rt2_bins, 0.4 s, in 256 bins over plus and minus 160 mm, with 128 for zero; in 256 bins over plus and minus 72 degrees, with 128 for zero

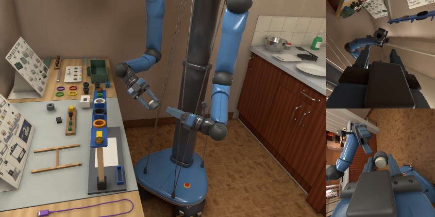R 398 -1 228, 10 87 -48, 59 -44 -68, 41. L 401 107 231, -3 -100 6, 87 1 49, 60. Base. Camera 1264 504 813, -76 -39 -52, -50 86 8

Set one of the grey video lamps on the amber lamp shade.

0 128 128 128 128 128 128 170 127 116 114 112 139 128 93 128 128 128
